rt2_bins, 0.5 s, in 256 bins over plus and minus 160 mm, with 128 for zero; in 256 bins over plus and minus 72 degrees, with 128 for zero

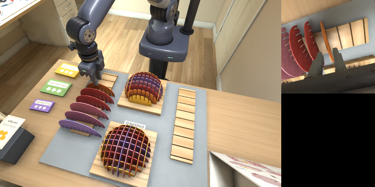R 502 -196 958, 0 0 -100, -100 -1 0, 24. Base. Camera 879 85 1441, -59 -14 -80, -25 97 2

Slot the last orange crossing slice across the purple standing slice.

0 129 128 117 128 127 128 255 128 128 128
